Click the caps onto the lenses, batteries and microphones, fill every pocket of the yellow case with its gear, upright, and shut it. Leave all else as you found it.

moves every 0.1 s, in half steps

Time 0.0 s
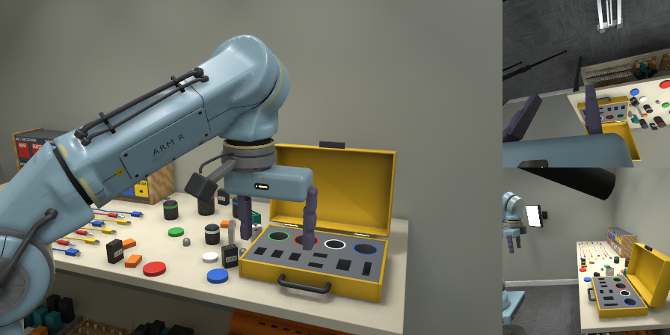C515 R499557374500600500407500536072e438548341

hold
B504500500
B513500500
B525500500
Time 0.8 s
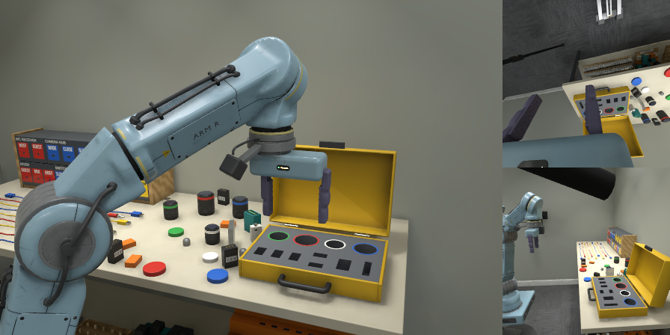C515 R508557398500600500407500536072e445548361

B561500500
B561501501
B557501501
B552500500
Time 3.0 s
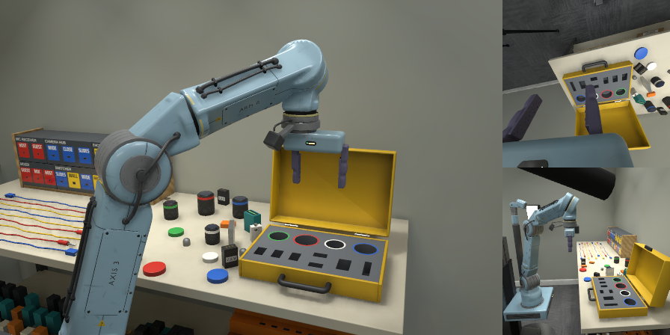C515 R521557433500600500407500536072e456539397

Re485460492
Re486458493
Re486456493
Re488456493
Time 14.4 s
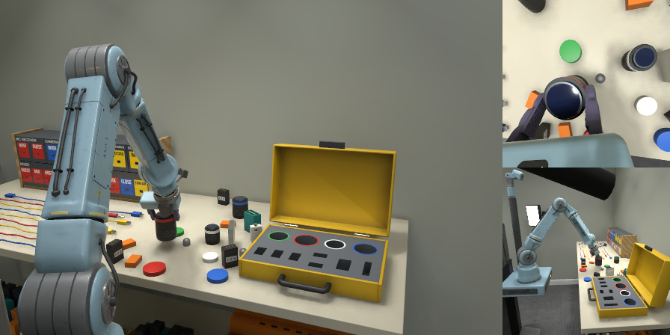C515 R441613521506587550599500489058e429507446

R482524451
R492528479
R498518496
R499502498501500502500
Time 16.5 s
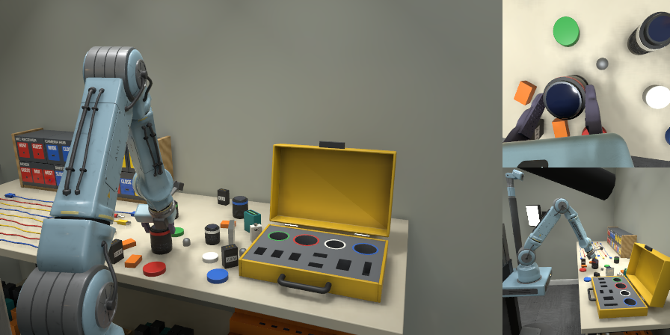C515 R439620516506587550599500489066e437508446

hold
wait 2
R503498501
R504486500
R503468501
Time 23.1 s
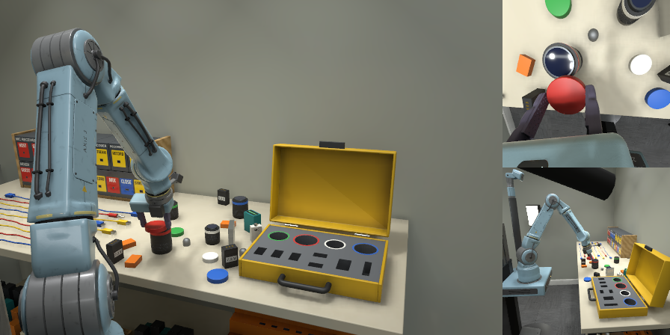C515 R439610506503594534599501488058e419502437

R496502548e488520530
R498512523e499514521
Re502506508
hold
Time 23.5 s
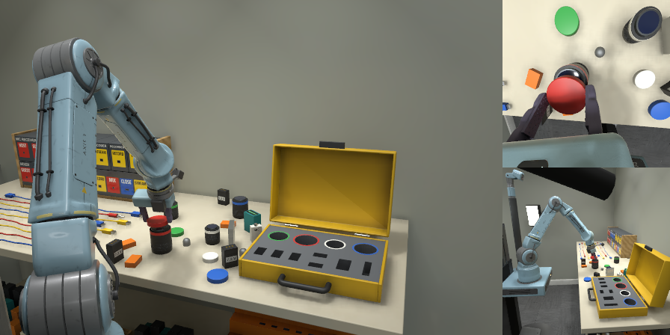C515 R439611513503594534599501488058e417505442

hold
R501500502
hold
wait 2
R500502500
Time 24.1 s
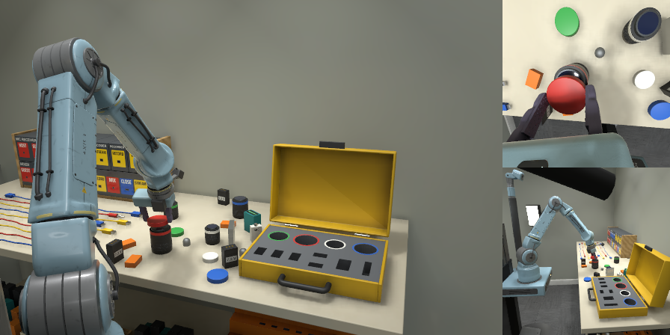C515 R439610513503594534599501488058e417505442

R500504504
R502506508
R502506508
R502506508
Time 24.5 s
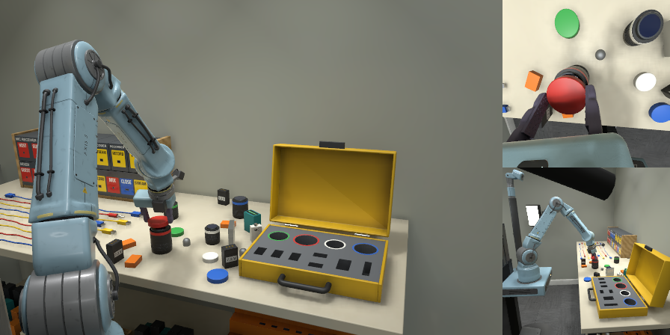C515 R439612514503594534599501488058e417506443

R502506508
R502508508
R501508506
R500508504
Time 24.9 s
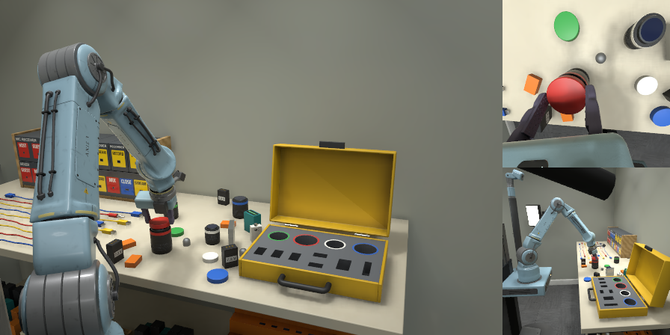C515 R439613516503594534599501488058e418508445

R501508502
R500510500
R500510500
R500508500499500498500
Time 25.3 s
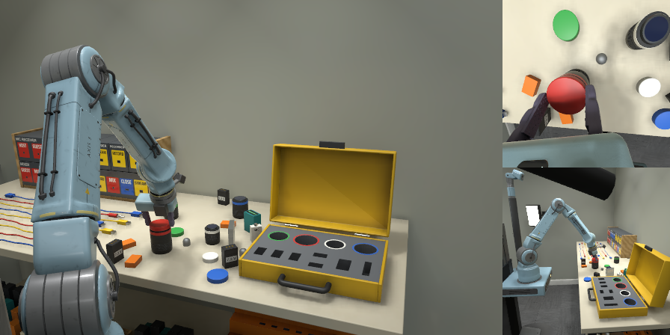C515 R439615516503594534599501488058e418508446

hold
R500500500500500500500
hold
hold
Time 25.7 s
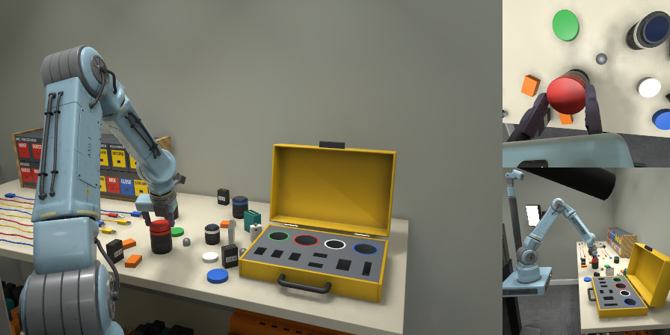C515 R439615516503594534599501488058e418508446

hold
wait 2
R502510499
R502520499499500498500
R502528499
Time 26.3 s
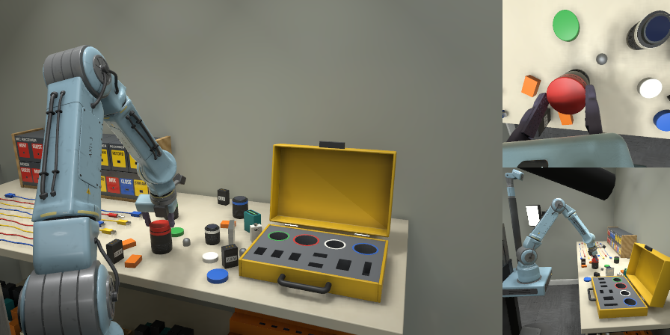C515 R439616516502594535599502488058e419508447

R503536501
R503534501
hold
hold
R503522501
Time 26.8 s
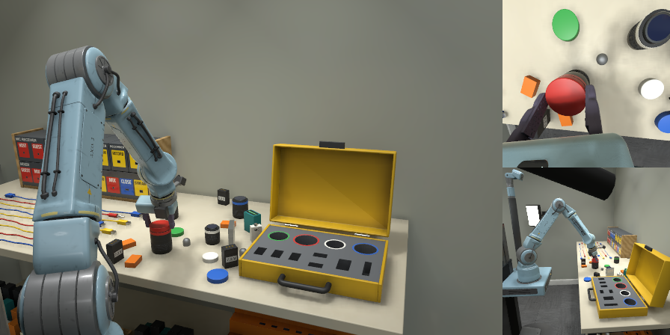C515 R439616516502593535599502488058e420509447

R503514501
R503506501
R503498501498500496511
hold
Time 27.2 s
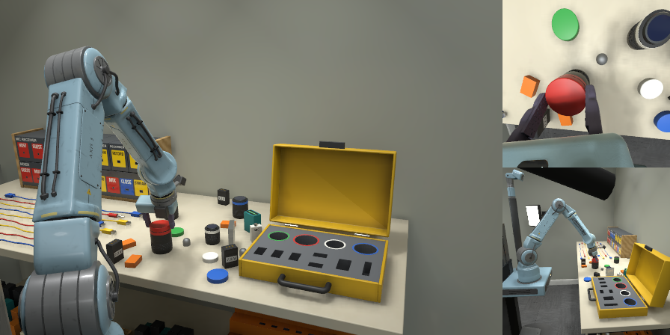C515 R439616516502594534599502488058e419509447

R500498500
hold
R500500500499500498500
R502498499
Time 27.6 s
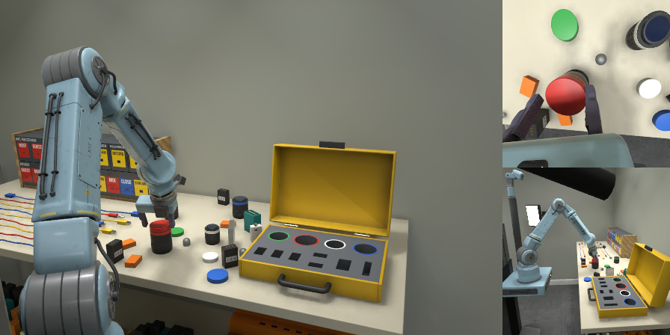C515 R440616516504594534599500489069e418509447

R504494500
R504478500
R503464505500498500494
R504476536500490500500
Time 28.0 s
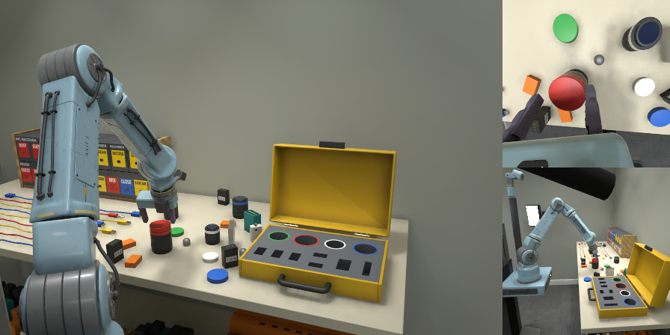C515 R440611517504594534599500489068e417507445

R512500572500482500492
R515526594500476500500
R513538600500472500500
R511548585500476500500
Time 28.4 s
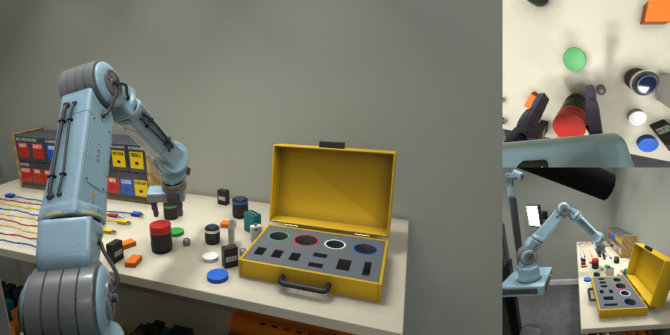C515 R443615535498594534600500506060e422517457

R509552566500482500500
R505548540500490500500
R502540519
R501522506503498501500
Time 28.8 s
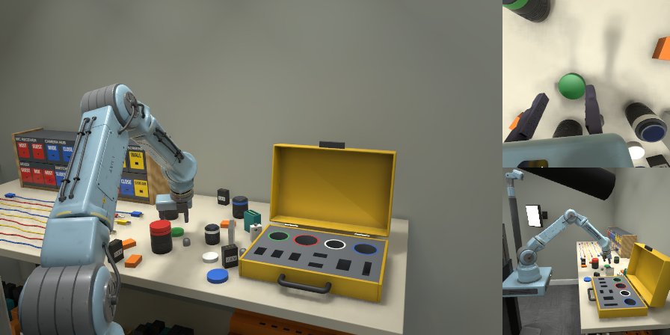C515 R444625545495594533599500514060e426528466

hold
hold
hold
hold
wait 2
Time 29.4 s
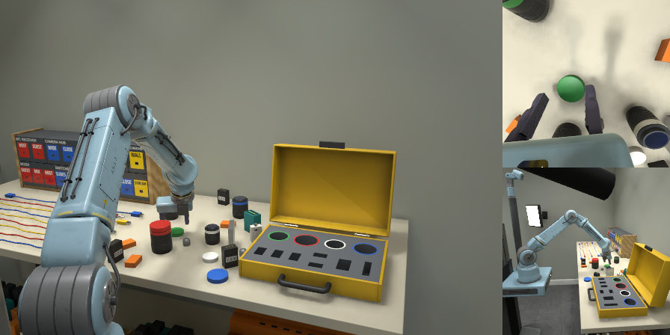C515 R444626545495594534599500515060e427528467

R500516500
R500530500
R498534501
R496526500
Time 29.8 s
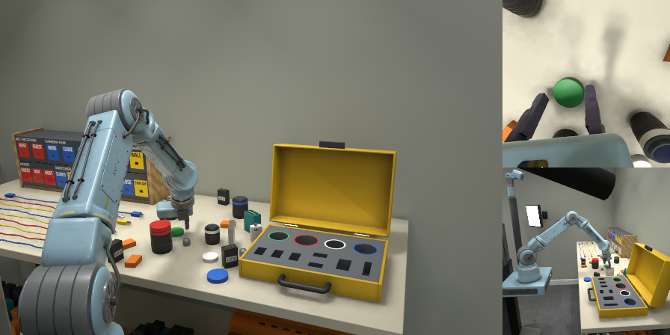C515 R444631545495594534599500514060e427531469

R496514500
R497504499
hold
R500500500498500501460
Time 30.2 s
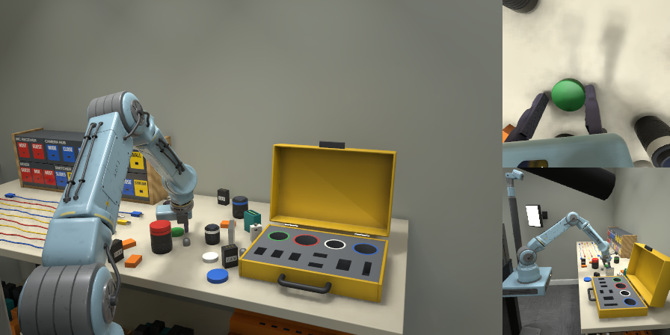C515 R443633545495594534599500514060e427531469

R500500500498500501460
R500500500500500500460
R500500500500500500460
R500500500500500500490
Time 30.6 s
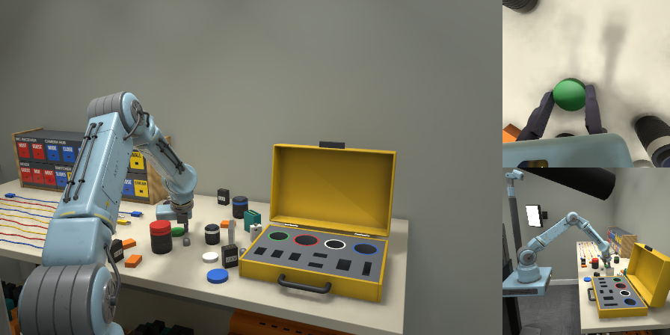C515 R443632545494594534599501514048e427532469

R500500500500500500490
R500500500500500500490
hold
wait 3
R499482503
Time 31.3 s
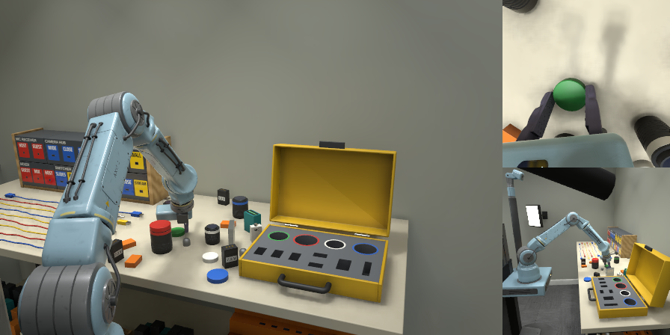C515 R443633545494594534599501514048e427532469

R497464508
R488450530500508500500
R478448557500516500500
R469448576500520500500
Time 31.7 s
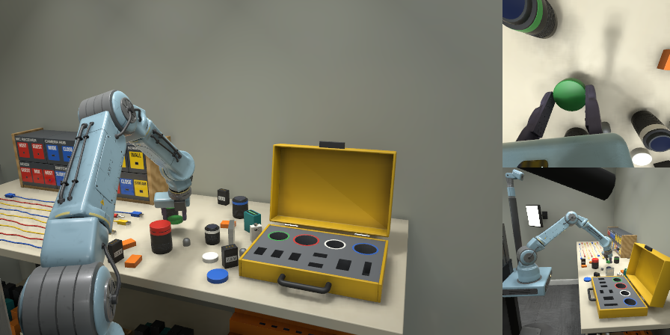C515 R441623552496594534600501509048e422532469

R468450583502522499500
R468456583502522499500
R471466571502520499500
R481488549502514499500
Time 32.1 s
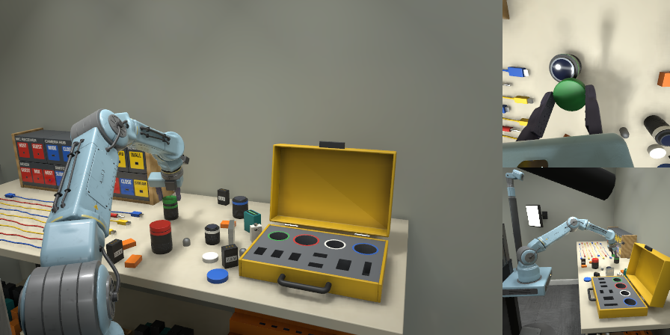C515 R434614568502594534600501492048e415544475

R488506530500508500500
R495510513
hold
hold
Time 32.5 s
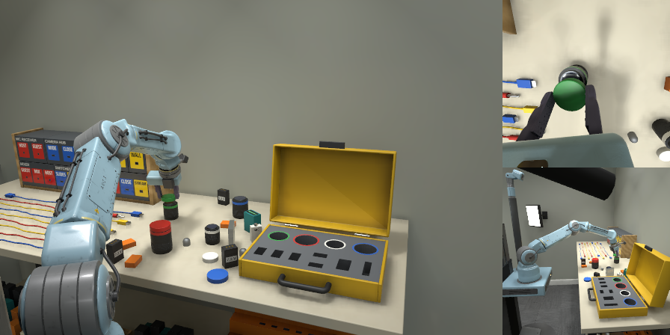C515 R433615572503594534599501489048e414549477

hold
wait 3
R501502502
R501504506
R502506508
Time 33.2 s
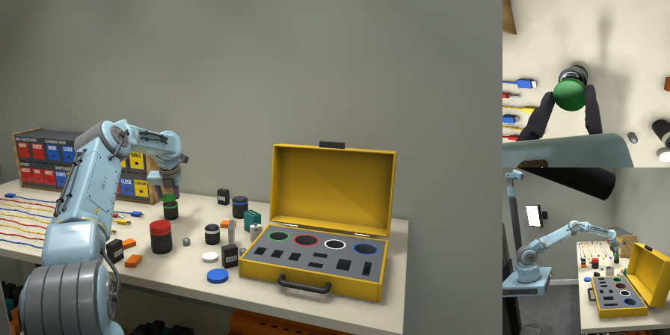C515 R433615573503594534599501489048e415550478

R502506508
R502506508
R500506509
R499508507
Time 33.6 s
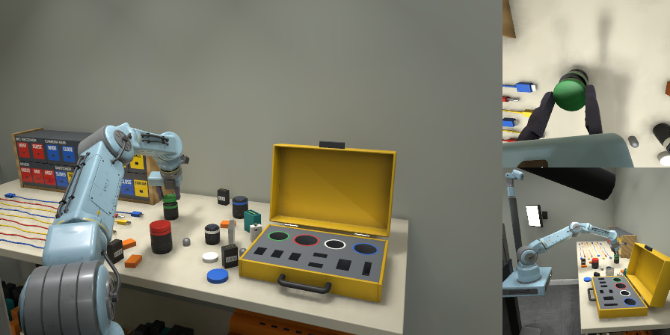C515 R433616575503594534599501489048e416553479

R501508506
R500508504
R501510502
R500510500
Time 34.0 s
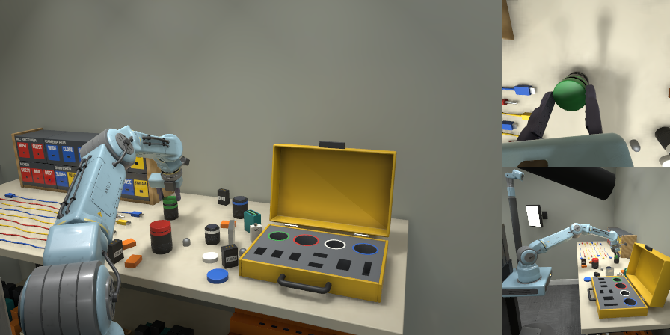C515 R433618576503594534599501489048e416555480

R500510500
R500508500
hold
hold
R500512500
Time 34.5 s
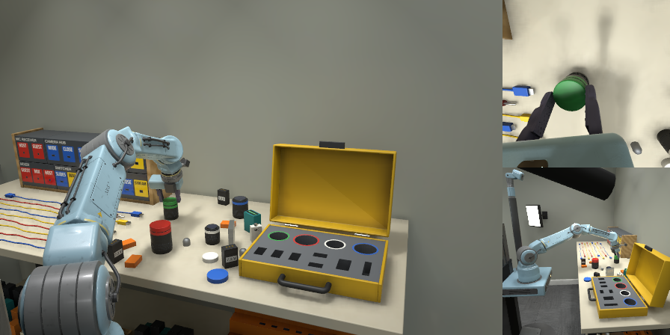C515 R433619576503594534599501489048e416555480

R500522500
R500530500500500500500
R502538499
hold
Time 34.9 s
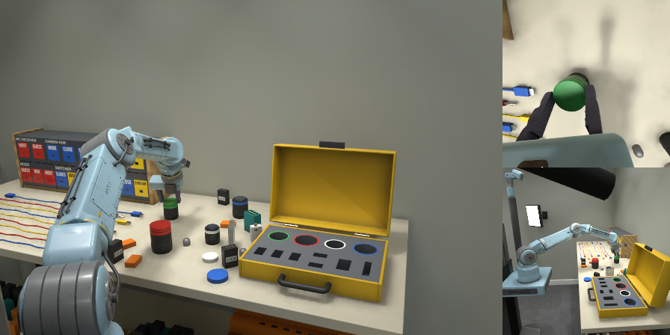C515 R433620576501593536599503489048e417555480

R500534500
hold
hold
R502524499
R500516500
